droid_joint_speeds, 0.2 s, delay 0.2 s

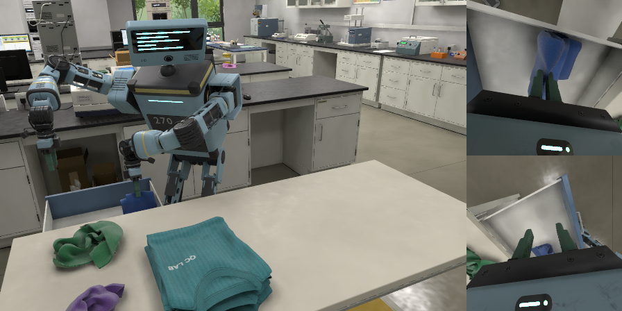R joints -24 139 32 95 119 -61 -88, 533 -338 945, 1 0 -100, -87 -49 -1, 46. L joints 106 -3 -108 96 70 -84 53, 389 -56 778, 16 14 -98, 75 63 21, 7. Torso joints 408. Base. Camera 1608 795 1516, -88 -29 -37, -31 95 -3

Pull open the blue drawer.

[0.00, 0.00, 0.00, 0.00, 0.00, 0.00, 0.00, 0.58, 0.15, 0.18, 0.09, 0.06, 0.09, -0.08, -0.17, 0.95, 0.000, 0.000, 0.000, 0.00]
